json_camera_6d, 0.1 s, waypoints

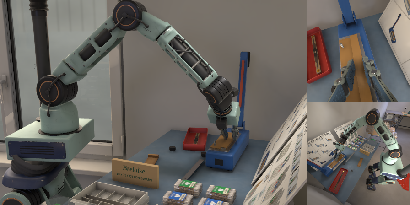R 281 118 1227, 31 56 77, 90 8 -42, 21. Base. Camera 463, -1 -98 -20
{"arm": {"position": [0.281, 0.118, 1.227], "rotation": [0.293, -0.827, 0.480, 0.904, 0.077, -0.420], "gripper": 0.021}, "base": [0.000, 0.000, 0.000]}

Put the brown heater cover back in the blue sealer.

{"arm": {"position": [0.281, 0.119, 1.227], "rotation": [0.290, -0.830, 0.477, 0.904, 0.073, -0.422], "gripper": 0.010}, "base": [0.000, 0.000, 0.000]}
